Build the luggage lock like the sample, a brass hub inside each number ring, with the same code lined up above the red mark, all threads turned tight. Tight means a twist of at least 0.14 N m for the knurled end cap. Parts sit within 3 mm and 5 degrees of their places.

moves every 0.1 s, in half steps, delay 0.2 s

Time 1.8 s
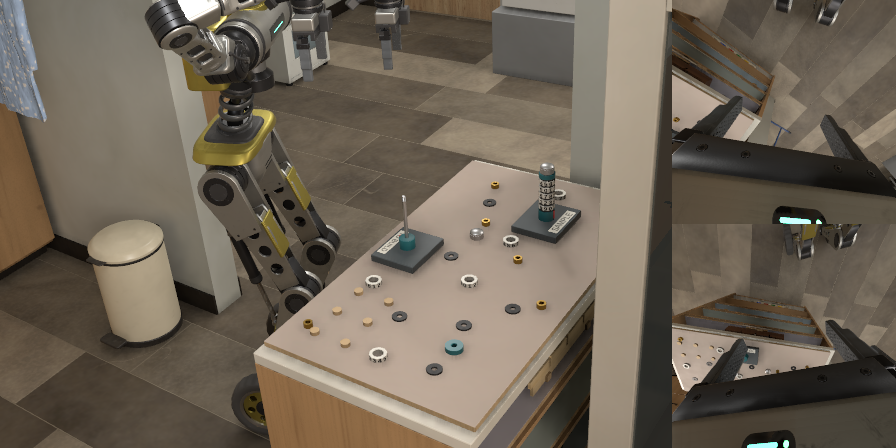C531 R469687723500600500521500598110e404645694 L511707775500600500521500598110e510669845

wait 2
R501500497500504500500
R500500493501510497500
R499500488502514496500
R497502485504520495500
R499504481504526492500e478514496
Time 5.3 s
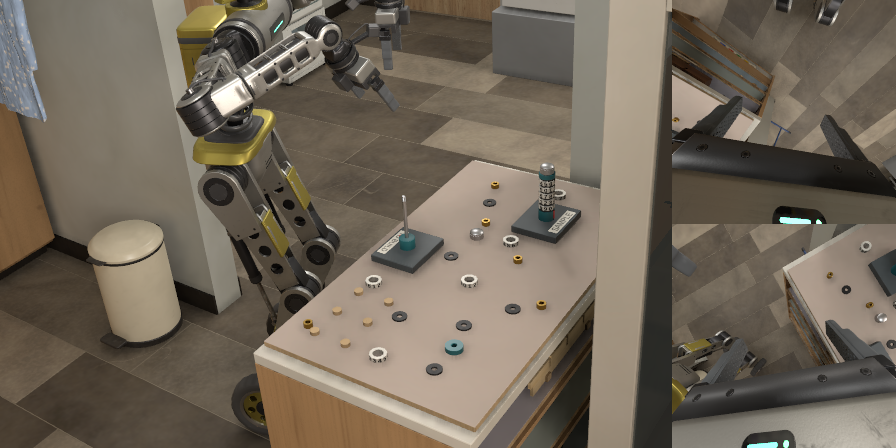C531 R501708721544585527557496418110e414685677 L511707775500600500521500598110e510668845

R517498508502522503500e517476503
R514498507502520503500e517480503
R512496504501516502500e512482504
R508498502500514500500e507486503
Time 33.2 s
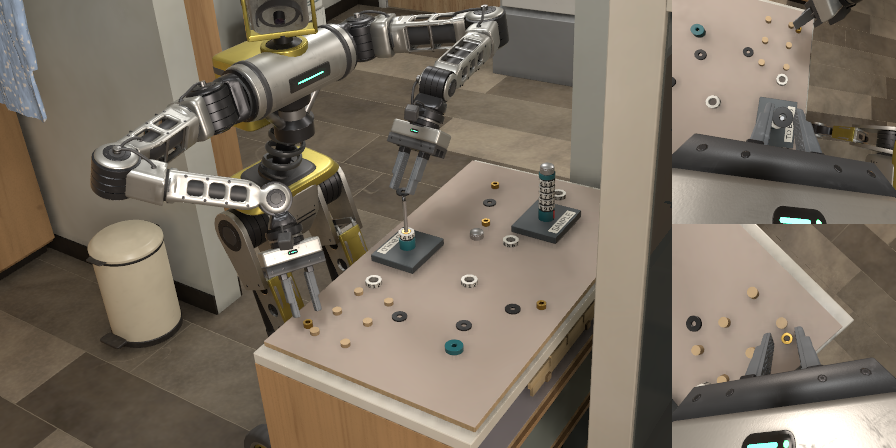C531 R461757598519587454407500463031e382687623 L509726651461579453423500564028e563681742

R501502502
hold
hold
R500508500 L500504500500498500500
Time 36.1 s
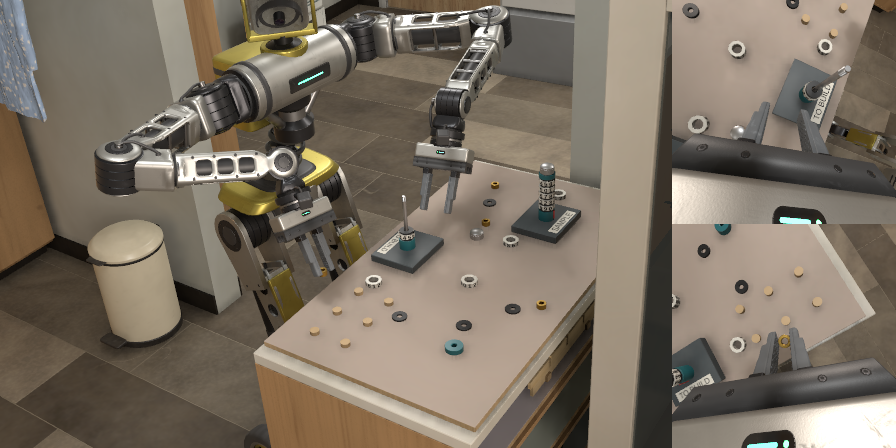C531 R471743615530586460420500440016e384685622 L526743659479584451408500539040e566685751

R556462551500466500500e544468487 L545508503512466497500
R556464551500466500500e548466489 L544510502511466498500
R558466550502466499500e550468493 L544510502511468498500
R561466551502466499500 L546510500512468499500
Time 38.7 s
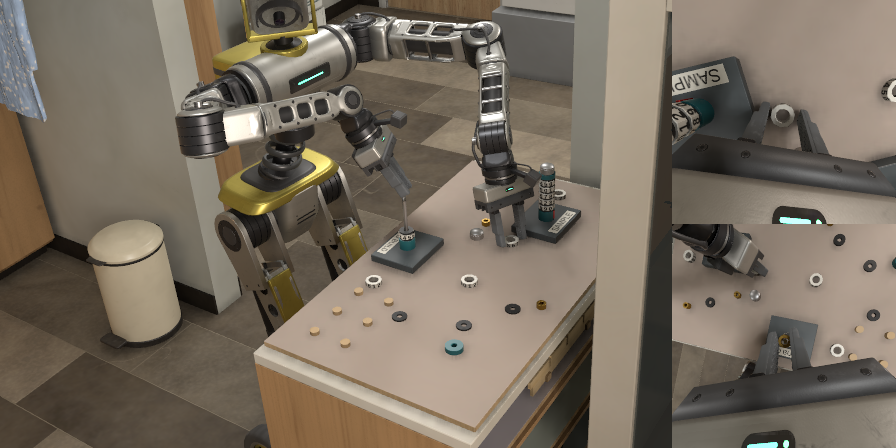C531 R511727652549587490479500402016e425669618 L563762654512597477412500453040e560688735

R500562500e511526495
R500572500e513532494
R500560500e511530495
R500542500e507524496
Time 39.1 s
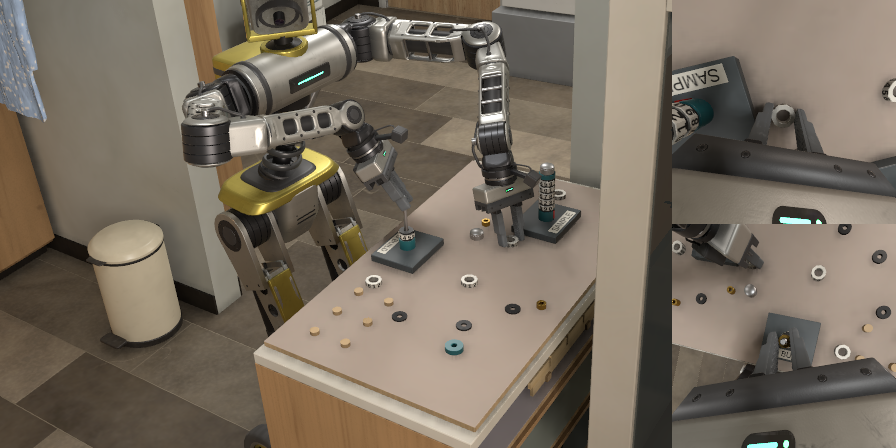C531 R511736652548587490479500402016e427673617 L562762654512597477412500453031e560688735

R500524500e507512500
R500512500500500500513
hold
hold
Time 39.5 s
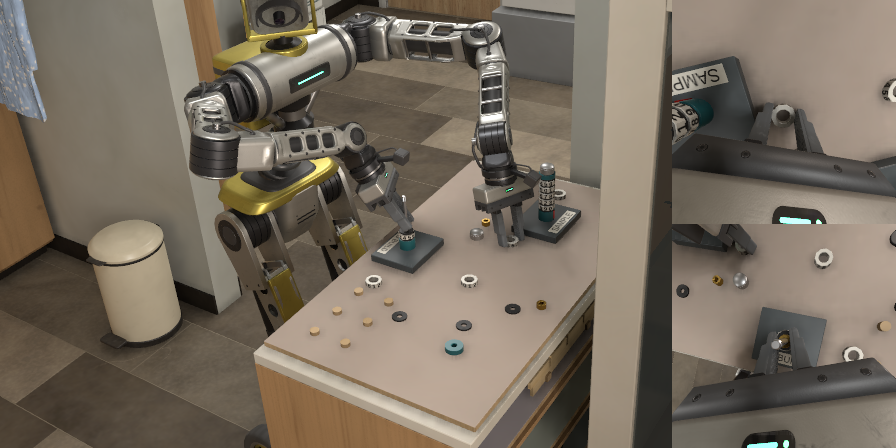C531 R511747652548587489479500402016e429678617 L562762654512597477412500453031e560688735

hold
R498498501500500500513 L500498500
R488488503 L500484500500502500500
R474476501 L494464499500504500500
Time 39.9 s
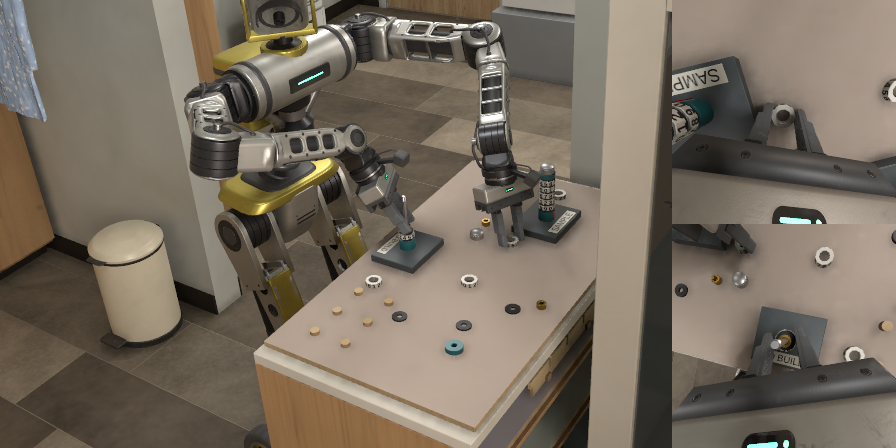C531 R511747652548587490479500402029e429678617 L562762654512597477412500453031e560688735

R460466483 L477446498500512500500
R454462461 L463440498500520500500
R463468434 L454444500500528500500
R478478414500500500500e428496505 L451452499500534500500
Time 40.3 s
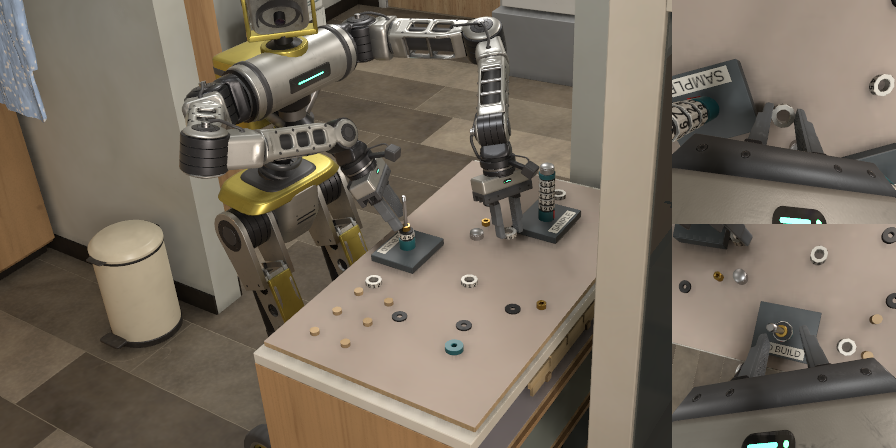C531 R507744652548587490479500402042e422677616 L562757654511597477410500455031e560685736

R500492403 L451460499500536500500
R519504403 L453462498500536500500
R531514407 L451464499501536502500
R541518410 L448464498501536502500
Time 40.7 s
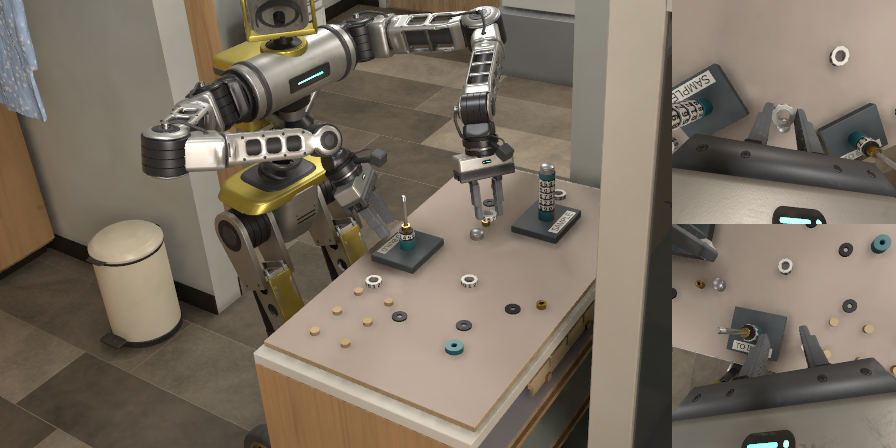C531 R501737634549587490479500402042e407676616 L550744653506596474402500480031e560680737

R546524414 L448464498500536500500
R551528418e545512496 L447466497500536500500
R556532422e557512498 L447468497500536500500
R558534425 L447470500500536500500
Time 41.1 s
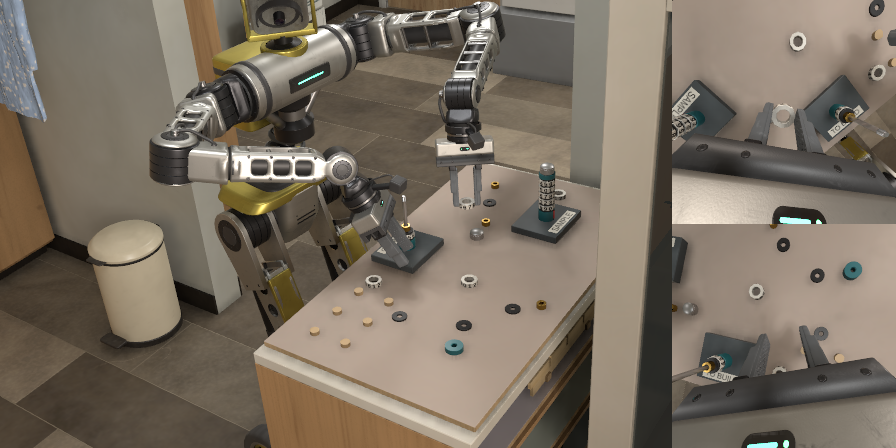C531 R510741614548587490479500402042e412679615 L539736653498597474400500507031e559677736

R563538432 L445472501500536500500
R564540438 L444472499500536500500
R561540452 L438474498501536502500e483486478
R554536466 L434478499501534502500
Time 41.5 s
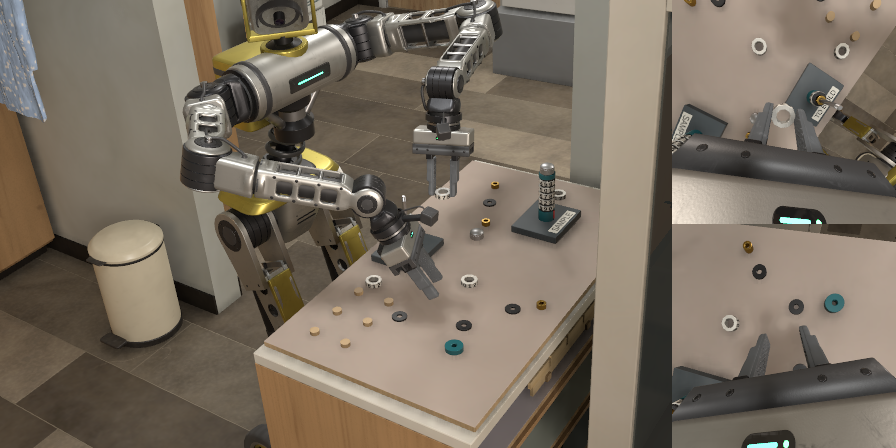C531 R522749597548587490479500402042e426684616 L527730653492597476406500534031e557674733

R533532485 L440486500500526500500
R514528496 L448494498500516500500
R503520501 L466504499
L484510498500502500500
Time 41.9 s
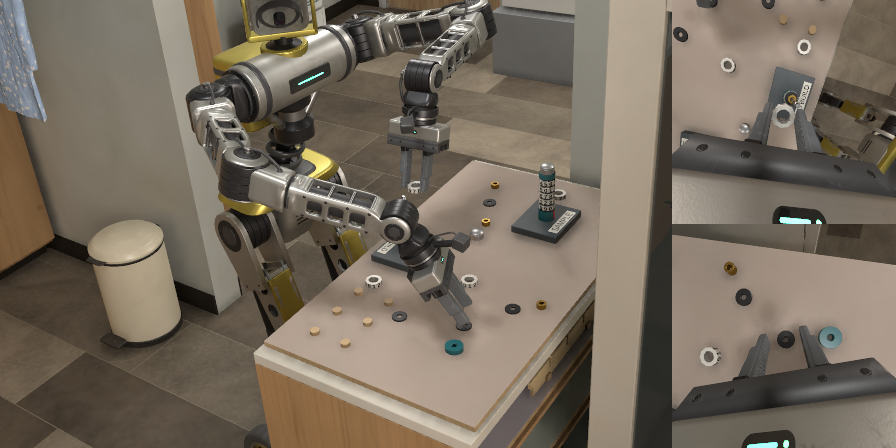C531 R533757589548587490479500402042e440692619 L514725652486597479417500556031e554672728

R501504502 L497508499
L500504500
hold
hold
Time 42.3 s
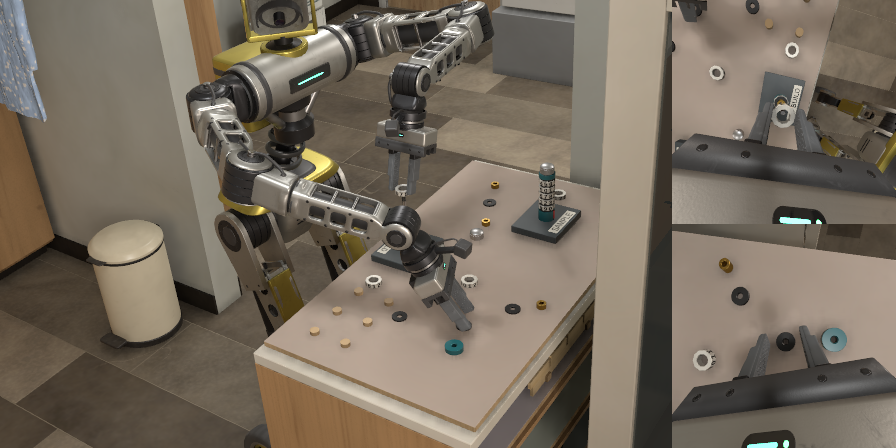C531 R533759589549587489479500402042e441693619 L509726652485597479419500559031e552672726

hold
R498508501 L500510500
R498516501 L500520500
R500516500 L500536500
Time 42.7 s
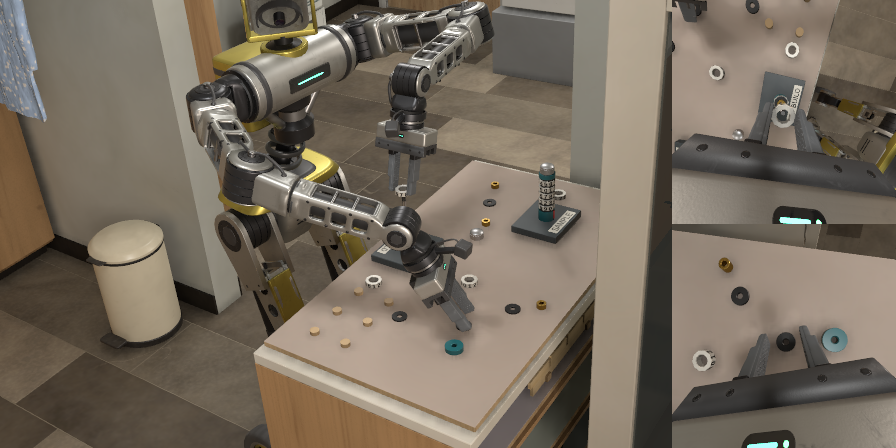C531 R533760589549587489479500402042e441693619 L509726652485597479419500559031e552672726

R500506500500500500460 L500550500
R500502500500500500460 L500564500
R500500500499500498465 L499566498
L500552500
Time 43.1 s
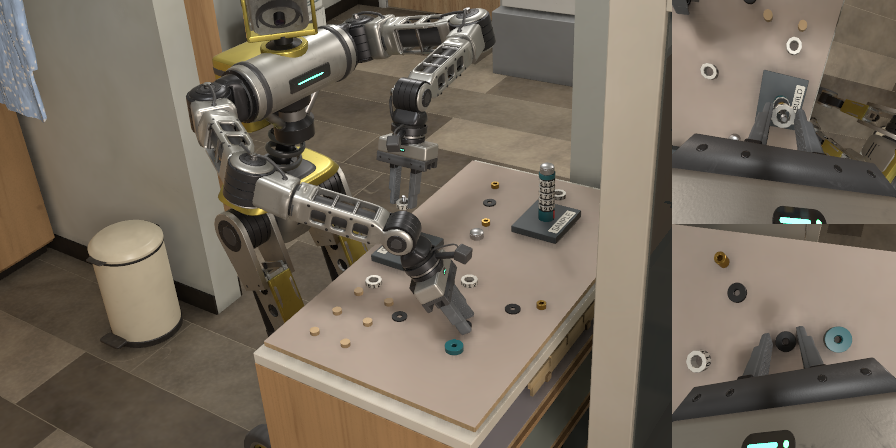C531 R533762590549587490479500402027e441695619 L509736652485597479419500559031e553676726

L498534501
L500522500
L500514500
L500508500
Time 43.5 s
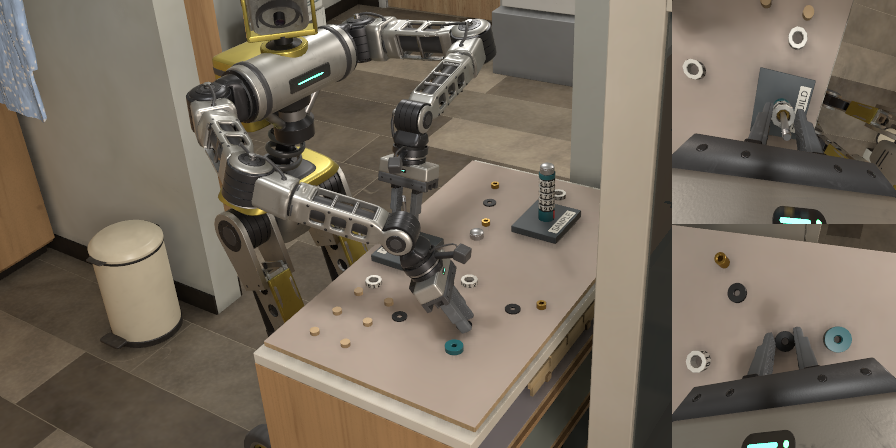C531 R533762590549586489479500402027e441695619 L509746652485597479419500559031e553682725

L500506500500500500512
hold
hold
hold
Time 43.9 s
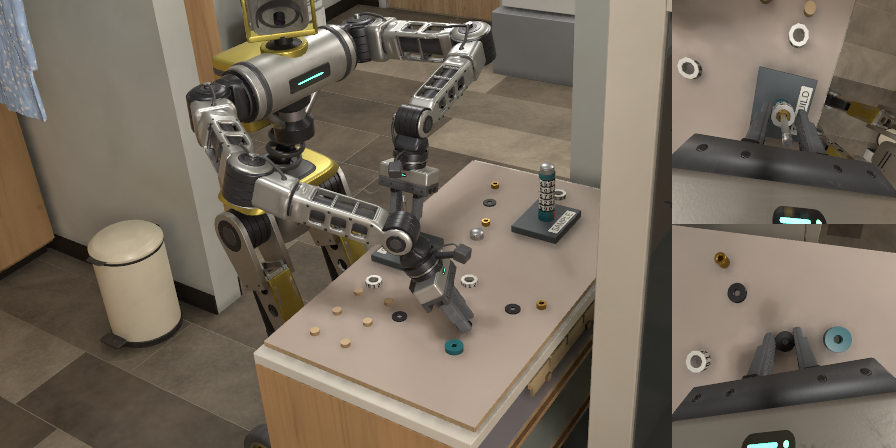C531 R533762590549586489479500402027e441695619 L509748652485597479419500559043e553683725

R500498500 L501498502
R494484502 L507488510
R487466506 L519478521
R473452525 L536476532497494502500
R461446546501500502500 L551480536495486503500
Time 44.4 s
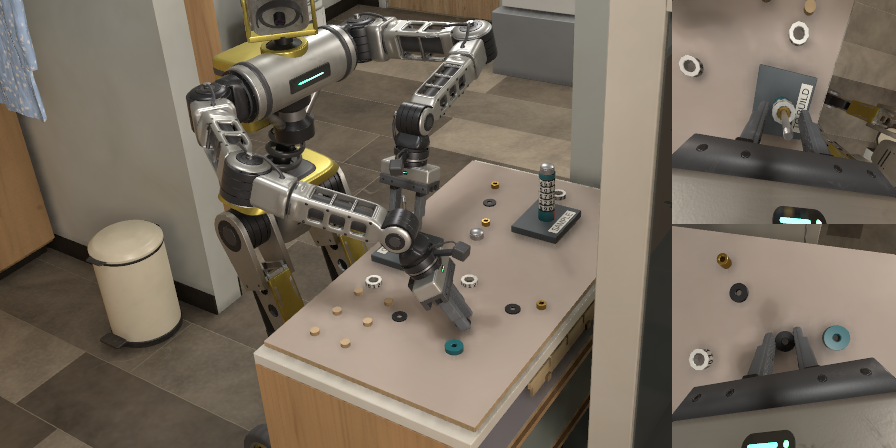C531 R532760590549586489479500402027e440694619 L510746653485597479419500559043e554683725

R460440563 L557490534493476504500
R464440575e451448495 L558500529492470506488e529496565
R469442583e457448500 L558506526492468506500
R472444588 L558508521491468504500
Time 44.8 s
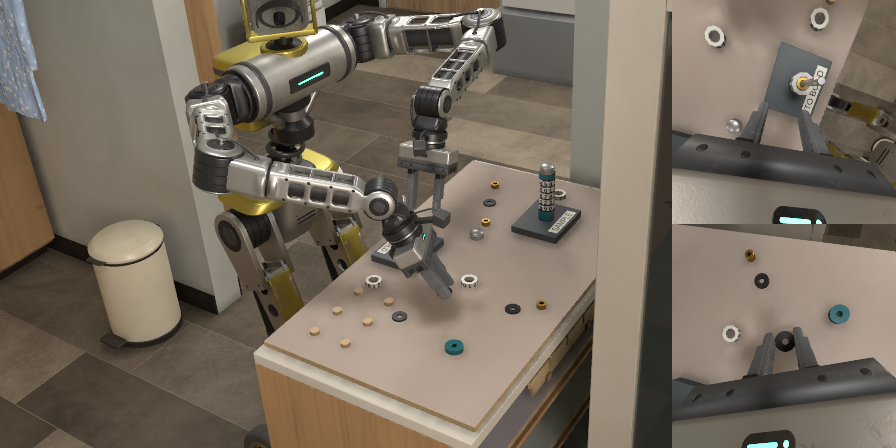C531 R525748601549586489479500402027e429685616 L521743661486595473412500547038e561681737

R476446590 L555512521488470503500
R477448592 L556514523488470503500
R479450594 L556516523489468502500
R480454595 L555518521491468501500
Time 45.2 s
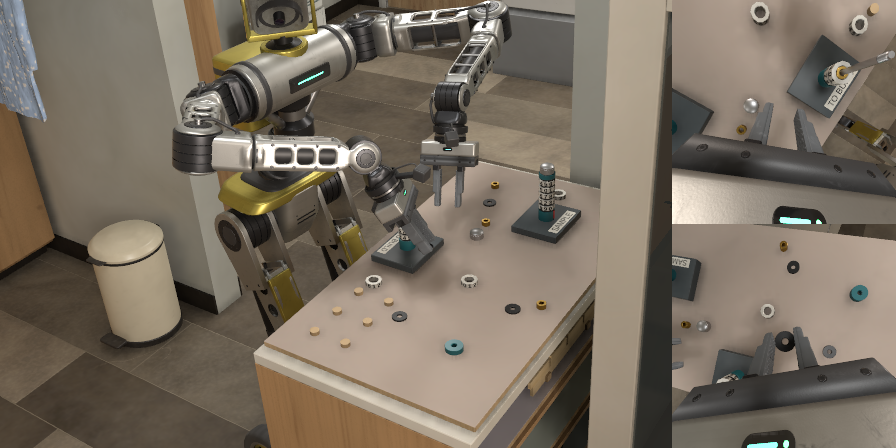C531 R519735620549587489479500402027e422675616 L533745666490592462403500525031e565682750

R481462597 L556522518488468501500
R481470594e515464512 L556526518488470501500
R484482580 L548536518493476500500
R487496559 L538540513494482499500
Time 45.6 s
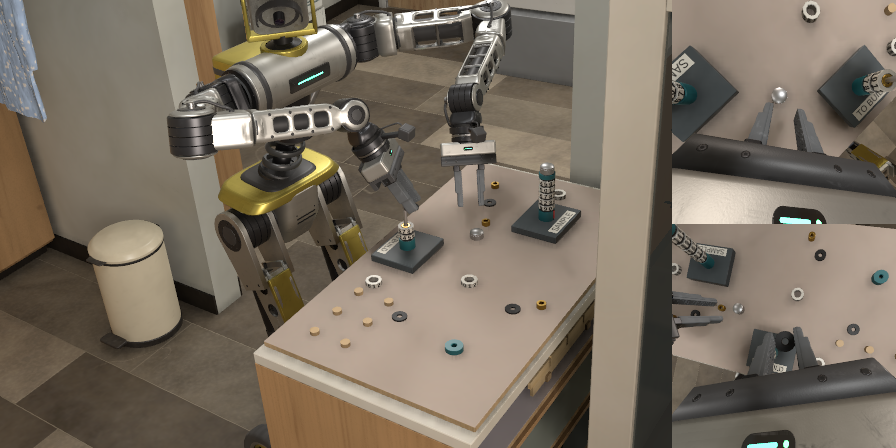C531 R514726640549587489479500402027e421669618 L546749670499588453400500501031e568685762

R493506533 L521538505
R497510514 L508530502
R499508506 L500520500500500500500
R499504503 L500510500
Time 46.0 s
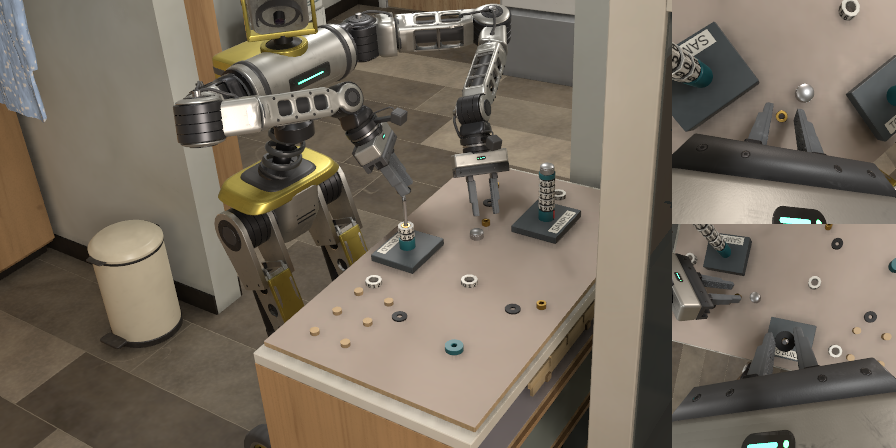C531 R512725652549587489479500402027e425664620 L552757673505587451400500491031e568690767

R500502500
hold
hold
hold
R500502500 L500508500
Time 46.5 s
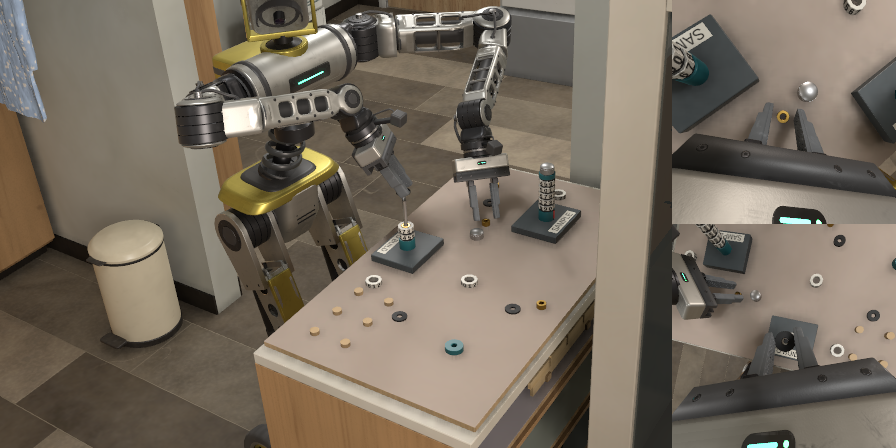C531 R511726652549587490479500402027e425665619 L552759673505587451400500490031e568691767

R500506500 L500516500
R500510500 L498514501
R500516500 L500506500500498500469
R500526500 L500502500
R500538500 L500502500500500500500
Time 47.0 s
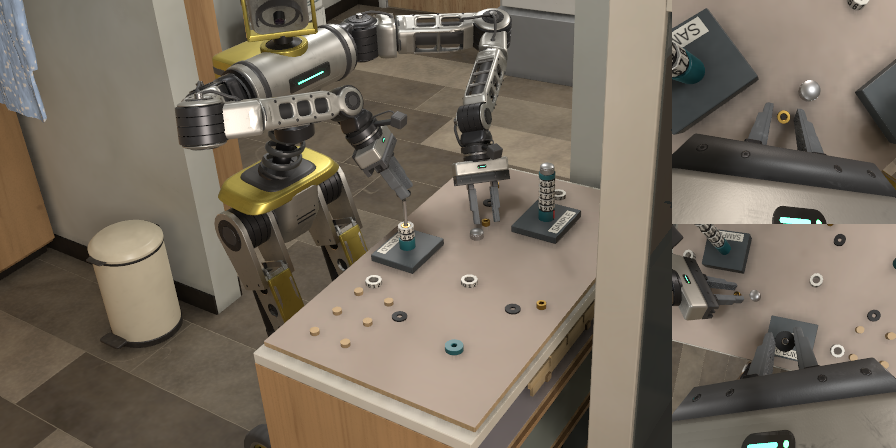C531 R512727652549587490479500402027e425665619 L552761673505587450400500491031e568692766

R500554500e515522497
R500564500e517526496 Le502494496
R500552500
R500534500
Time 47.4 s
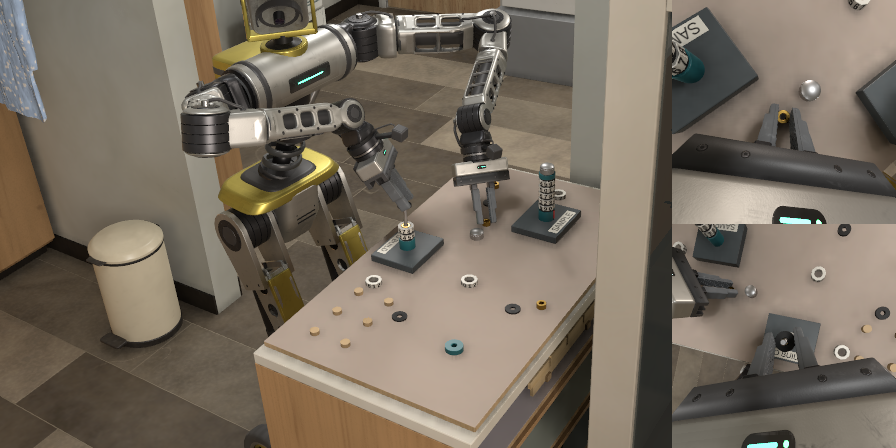C531 R511736652549587490479500402027e427669618 L552761673505587450401500490017e568693766

R500520500
R500512500500500500513
hold
hold
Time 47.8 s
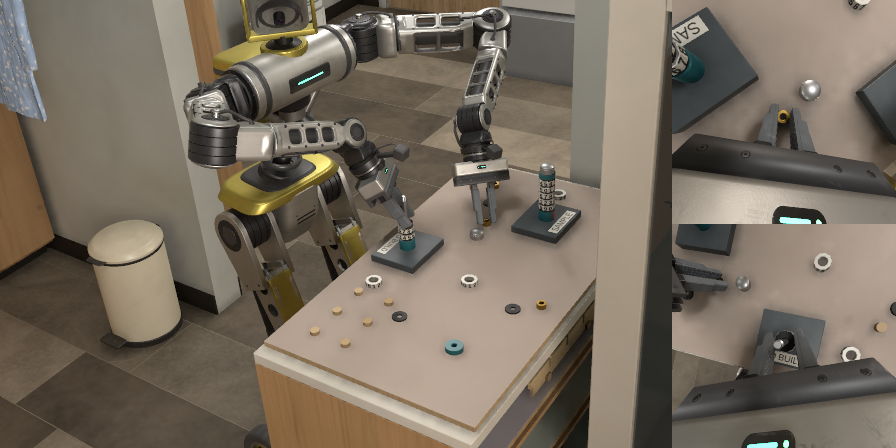C531 R511744652549587490479500402027e429674618 L552761673505587450401500490017e568692766

hold
R500496500500500500505 L500500500
R500482500 L500486500
R502466499 L496470498
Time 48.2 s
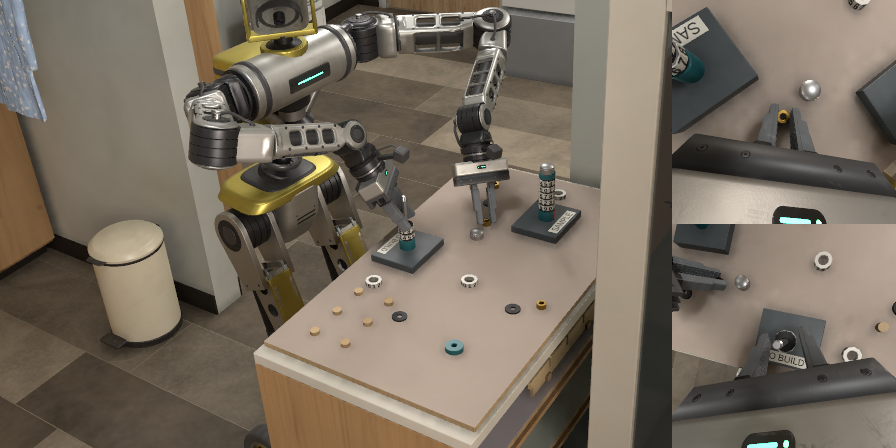C531 R511745652549587490479500402040e429674618 L552761673505587450401500490017e568692766

R504446495 L486452493
R512436485499498498500e486466507 L472442487
R532454464499496496500e491480504 L459436479
R553484446500494493500e502504499 L451438473
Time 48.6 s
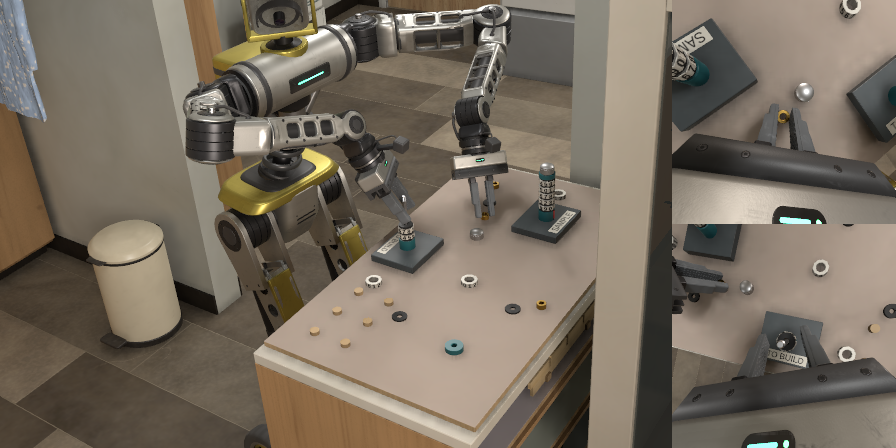C531 R512738652549587490479500402045e428671618 L551756672505587450401500490017e568689766

R560514435499492491500 L444442470
R559532437497490492500 L441444470
R555546439497490492500 L439446471
R553554443499490491500 L438450469e482462447
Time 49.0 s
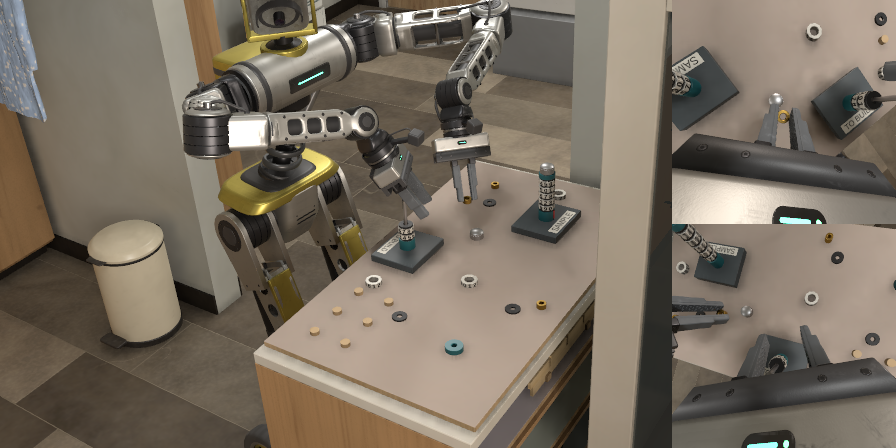C531 R520732643552585491482500402045e428670618 L542744668505587451401500490017e567683759

R551560447499490491500 L436454469e479466444
R546564450499492491500 L434456467e475470442
R535564462500494493500 L433460465
R524560474499496496500 L432468466
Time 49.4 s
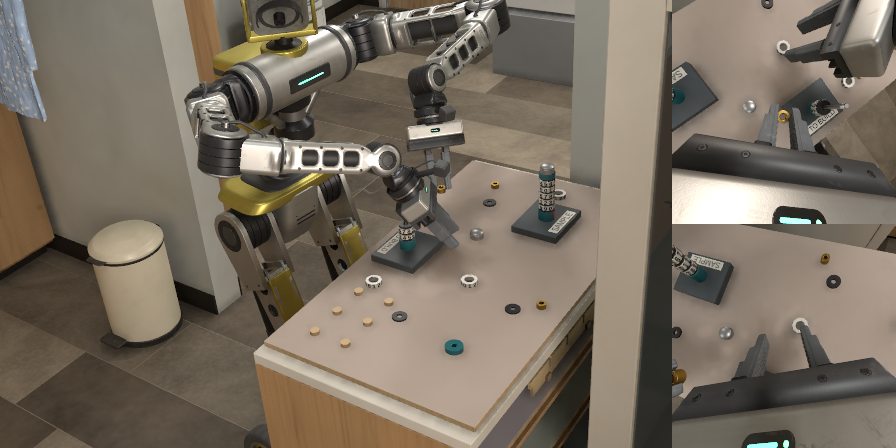C531 R533744629558581495491500400045e433679617 L527731660505587451401500490017e563676747

R513546487 L442482471
R505534497 L458496480
R501520502 L478504488
R500508500 L489508495
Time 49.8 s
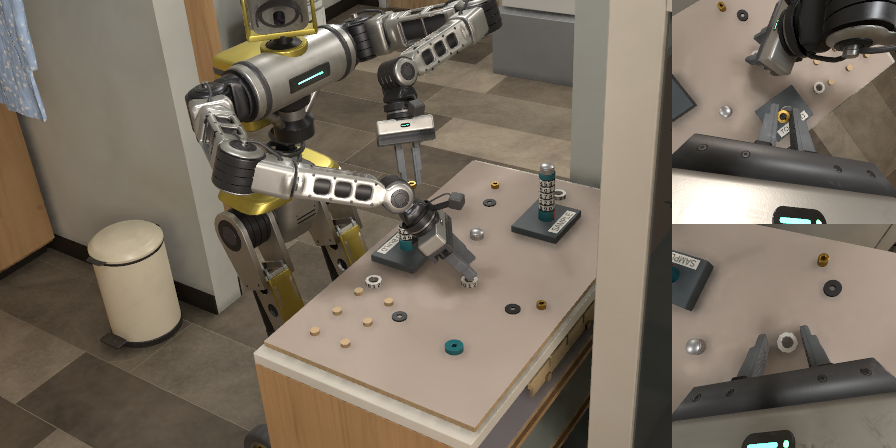C531 R539756622561579496494500400045e438688618 L513724653505587451401500490017e557671735

L496508498
hold
hold
hold
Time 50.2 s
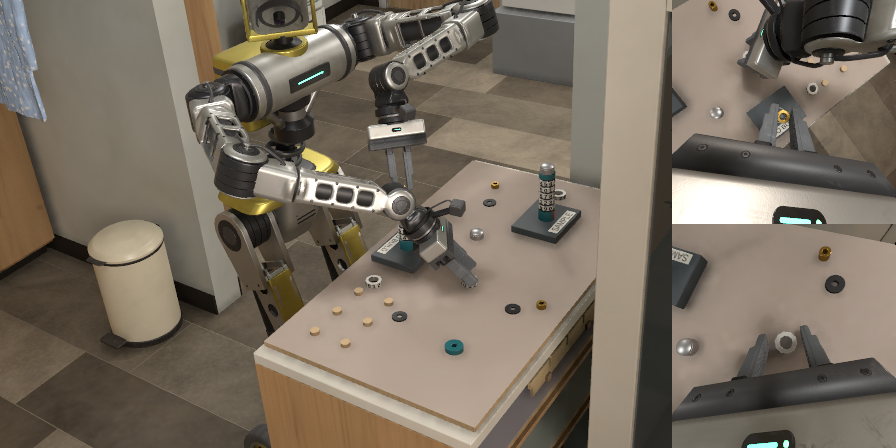C531 R539759622561579496494500400045e439689618 L510725651505587450401500490017e555671731

R498510501 L500504500
R497518499 L500508500
R499516498e503502501 L500510500
R500506500500500500460 L500514500
R501500502500500500460 L500524500
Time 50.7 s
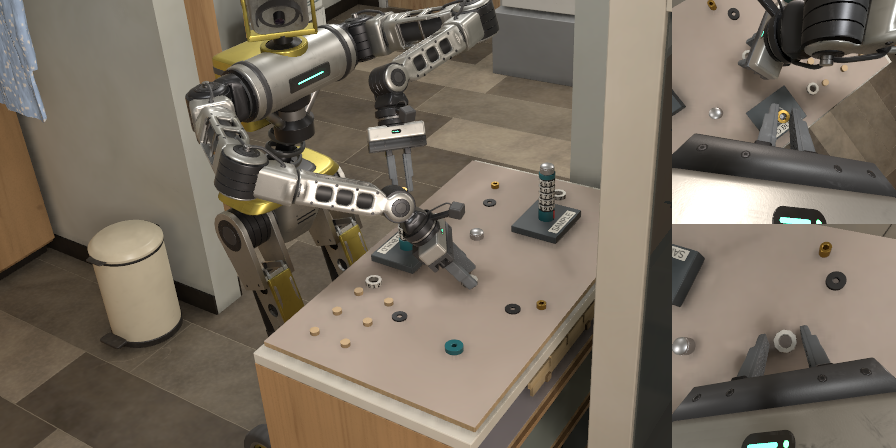C531 R539760622561579496494500400045e439690618 L510726651505587450401500490017e555672731

R500502500500500500463 L500536500
L500552500
L500560500e499524491
L500550500e501522494
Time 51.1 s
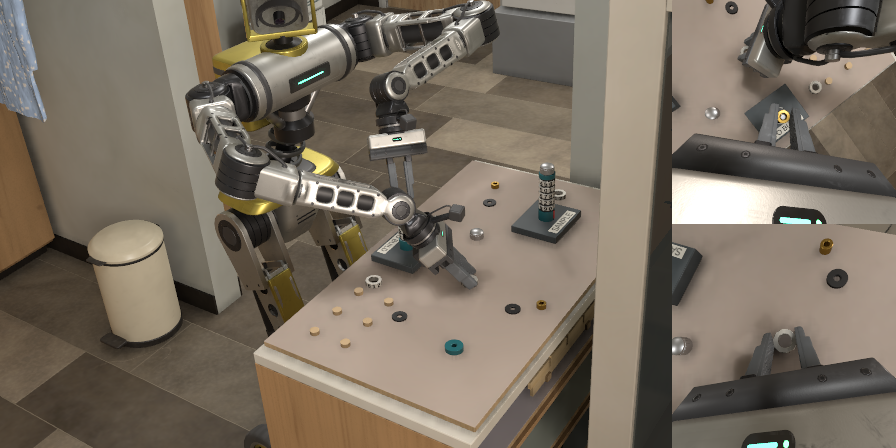C531 R539761622561579496494500400030e439690618 L510732651505587450401500490017e556675731

L500534500e498516494
L500520500e502512499
L500510500500500500513e499504498
Le500502500
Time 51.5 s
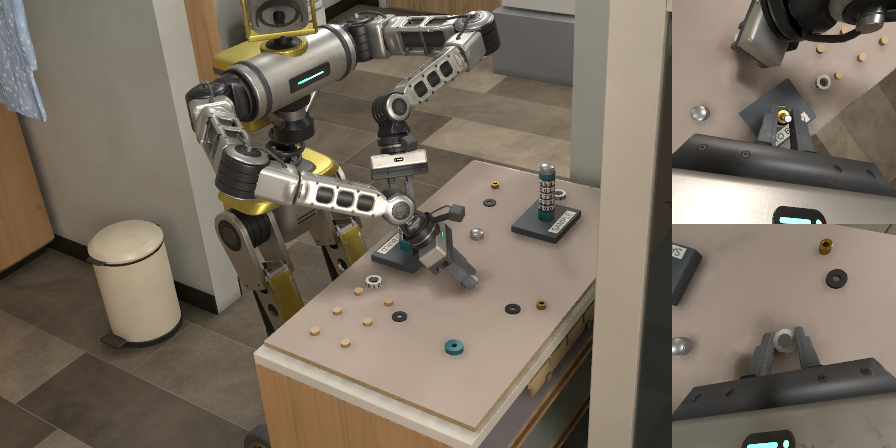C531 R539761622561579496494500400030e439690618 L510742651505587451400500490017e556679729

hold
hold
R498498501 L501498502500500500513
R496484501500502500500 L499490513
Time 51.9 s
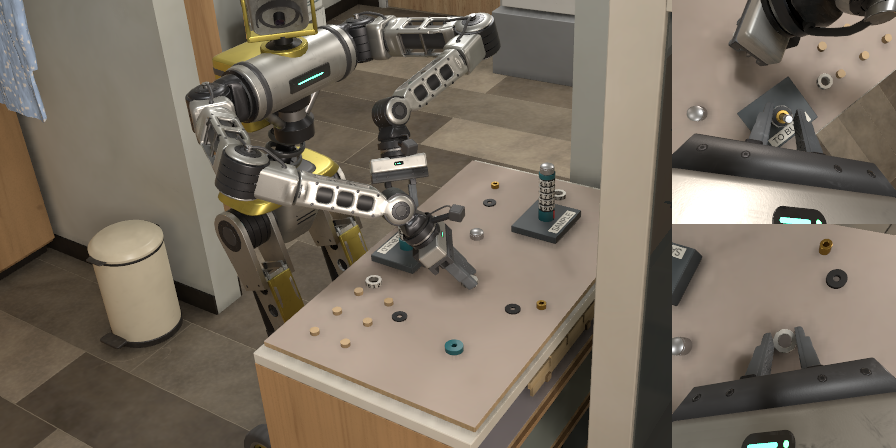C531 R539761622561579496494500400030e439690618 L510744651505587450400500490030e556680729

R491464501500506500500 L502478525
R478444507500514500500 L520472537
R467436515500522500500 L543474546
R463438520500530500500e472456497 L562482553
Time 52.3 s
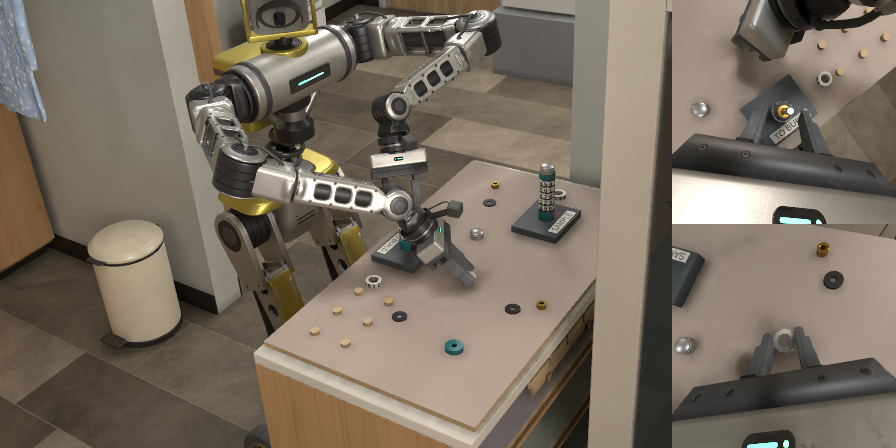C531 R538758622561579495492500400030e437688618 L510741654505587450400500490043e557679731

R465442523500536500500 L571492556
R466444528500538500500 L573502559e529502594
R466448532500538500500 L573510559e522506594
R467450534500538500500 L572516558e517510597
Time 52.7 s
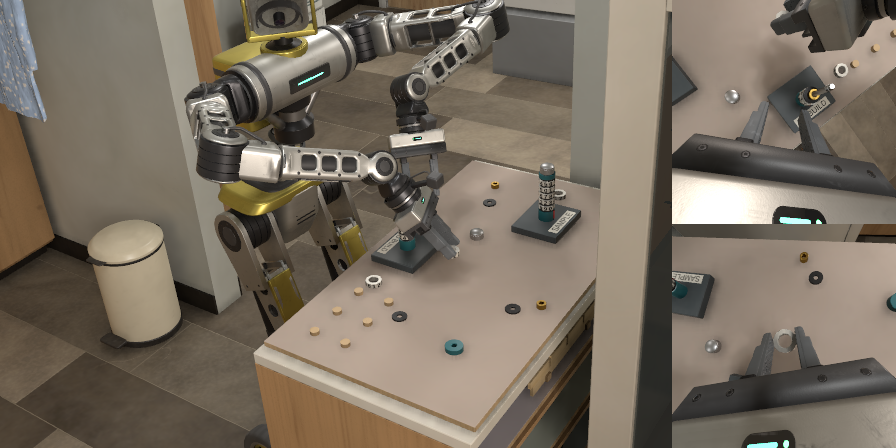C531 R530744626559579482471500404030e432680617 L522737665505587450401500490043e564678748

R468454538501538502500 L572524558
R468456543501538502500 L571528556
R468458546500538500500 L570534554
R466462549500538500500 L567542554
